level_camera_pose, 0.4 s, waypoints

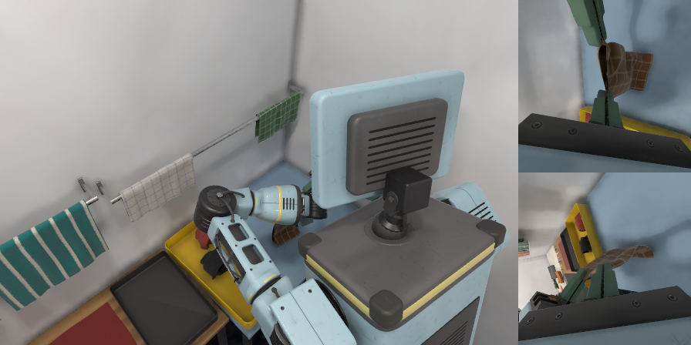R 181 886 802, -68 69 -25, 54 70 46, 2. L 120 892 729, -30 77 57, 35 64 -68, 2. Base. Camera 1099, 2 70 72, 100 -2 0
R545722451432569475554570546002 L530723432470577557535564432002 B500500500

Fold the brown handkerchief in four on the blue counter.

R541727456432569475554570546003 L525728437470577557535564432004
